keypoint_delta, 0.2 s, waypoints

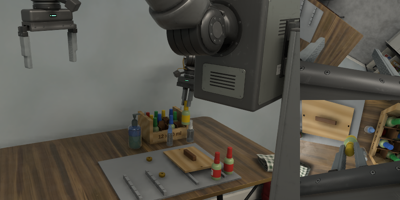R 169 458 1437, -14 98 -15, -73 0 68, 19. L -242 141 795, 0 100 0, -69 0 -72, 110. Base. Camera 1441, 0 29 96, 100 0 0

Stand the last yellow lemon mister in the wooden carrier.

R496491554487501507503501505 L500500500 B500500500
